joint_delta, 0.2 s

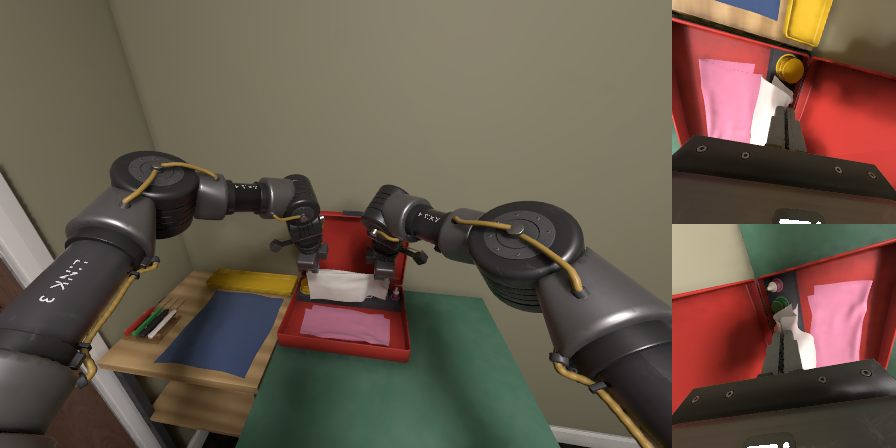R joints 105 -15 -123 44 -60 16 61, 721 21 163, 41 3 -91, -91 -7 -41, 3. L joints 110 18 -121 77 -59 3 64, 709 213 164, 41 3 -91, 91 7 41, 2. Torso joints 683. Base. Camera 140 21 610, 87 20 -45, 22 -98 0

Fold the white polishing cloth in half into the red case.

R491491488471506507488503 L494493498485506496494498 B500500500
